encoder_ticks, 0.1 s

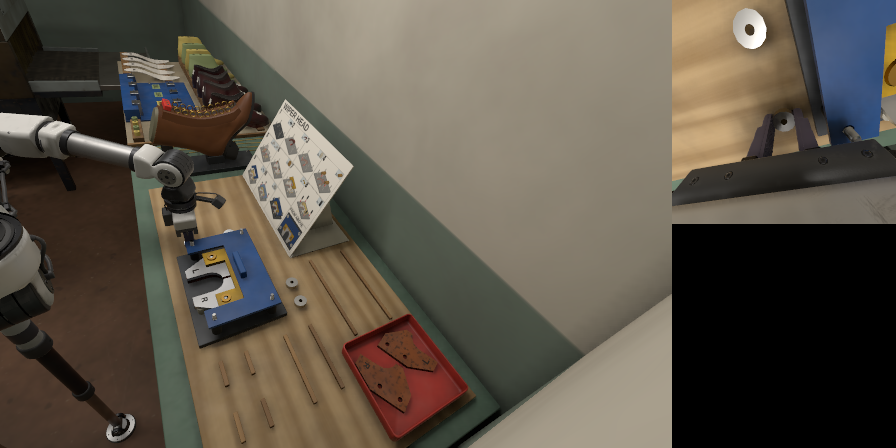R joints -109 105 85 135 76 82 -27, 500 214 27, 0 0 -100, 2 -100 0, 27. Torso joints 571. Base. Camera 533 -443 649, 39 65 -65, 91 -40 15
811,3245,3019,3582,2911,2984,1744,27,571,0,0,2048

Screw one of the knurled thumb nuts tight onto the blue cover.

804,3273,2996,3577,2876,2982,1615,0,571,0,0,2048
